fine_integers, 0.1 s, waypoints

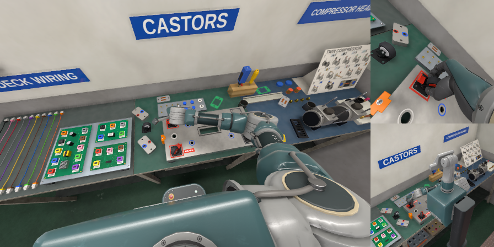R 519 -5 81, 2 0 -100, 99 13 2, 23, tips 15 27 124, 24 65 126, 7 65 125, -10 43 55, -22 42 51. Base. Head -10 60. Camera 119 -14 719, 49 -9 -87, -17 -98 0
51900,-500,8087,20691,23508,219,2311,1501,2711,12421,2378,6506,12551,668,6539,12502,-974,4328,5549,-2198,4150,5069,0,0,0,-1751,10458

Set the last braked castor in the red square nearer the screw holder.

51975,-595,8040,16992,26306,277,884,1783,5405,11366,2158,4956,12051,529,5191,11917,-984,4351,5532,-2167,4150,5069,4,21,-1,-1732,10445
